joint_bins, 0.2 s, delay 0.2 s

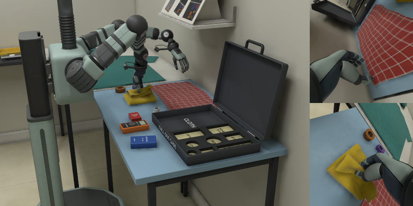R joints 130 -1 59 106 31 -24 -66, 372 66 854, 0 -34 -94, 0 94 -34, 0, tips 13 34 103, 19 47 106, 4 47 106, -11 41 102. L joints 114 18 5 45 -43 -51 -57, 658 222 891, 17 4 -99, -26 97 0, 49, tips 12 -9 104, 18 -70 105, 3 -70 105, -11 -70 102. Torso joints 613. Base. Camera -77 -1637 1484, 28 89 -37, 95 -31 -2

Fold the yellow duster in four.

126 119 126 121 131 124 129 0 128 128 128 128 128 128 128 128 128 128 128 128 128 128 128 128 128 128 128 153 128 128 128 128 128 128 128 128 128 128 128 128 128 128 128 128
